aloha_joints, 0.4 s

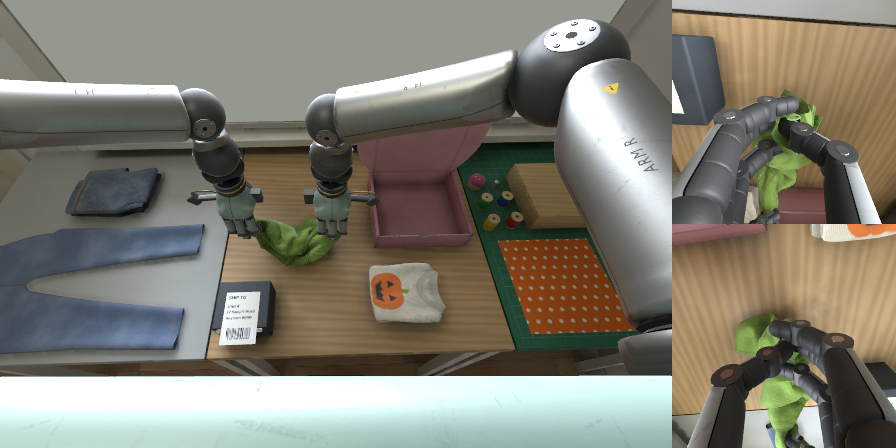R joints 95 5 -116 87 -65 6 -7, 508 8 137, 0 0 -100, -100 1 0, 0, tips 0 0 140, 23 -4 141, 0 15 148, -23 -4 141. L joints 95 37 -115 102 -67 -1 -26, 511 206 138, 0 0 -100, 100 1 0, 0, tips 0 2 142, 23 4 141, 0 -15 148, -23 3 142. Torso joints 795. Base. Head 0 57. Camera 126 1 748, 54 0 -84, 0 -100 0
[1.650, 0.649, -2.013, 1.773, -1.170, -0.021, -0.455, 0.00, 0.000, 0.002, 0.142, 0.023, 0.004, 0.141, 0.000, -0.015, 0.148, -0.023, 0.003, 0.142, 1.654, 0.086, -2.024, 1.520, -1.129, 0.099, -0.127, 0.00, 0.000, 0.000, 0.140, 0.023, -0.004, 0.141, 0.000, 0.015, 0.148, -0.023, -0.004, 0.141, 0.795, 0.000, 0.000, 0.000, -0.001, 0.999]

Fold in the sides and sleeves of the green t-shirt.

[1.734, 0.673, -1.977, 1.755, -1.249, 0.065, -0.495, 0.00, 0.000, -0.014, 0.132, 0.023, 0.004, 0.141, 0.000, 0.006, 0.140, -0.023, 0.004, 0.141, 1.735, 0.115, -1.988, 1.499, -1.185, 0.186, -0.178, 0.00, 0.000, 0.014, 0.132, 0.023, -0.005, 0.141, 0.000, -0.006, 0.140, -0.023, -0.004, 0.141, 0.795, 0.000, 0.000, 0.000, -0.002, 0.999]
